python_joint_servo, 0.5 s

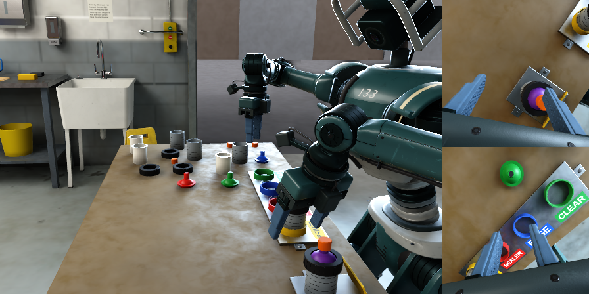R joints 99 65 -82 133 -76 99 103, 320 -233 174, 0 1 -100, -56 -83 -1, 39. L joints 84 92 -73 135 -75 76 -24, 324 279 155, 17 -34 -93, -92 -40 -2, 82. Torso joints 387. Base. Camera 509 903 490, -8 -95 -29, -100 8 1
right.servo_j([1.725, 1.140, -1.424, 2.315, -1.320, 1.729, 1.798])
right.gripper.move(0.039)
left.servo_j([1.458, 1.607, -1.275, 2.356, -1.305, 1.330, -0.411])
left.gripper.move(0.082)
torso.move(0.387)
base.move(0.000, 0.000, 0.000)

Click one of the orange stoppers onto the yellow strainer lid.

right.servo_j([1.694, 1.444, -1.372, 2.149, -1.372, 1.824, 1.297])
left.servo_j([1.435, 1.586, -1.208, 2.166, -1.468, 1.713, -0.076])
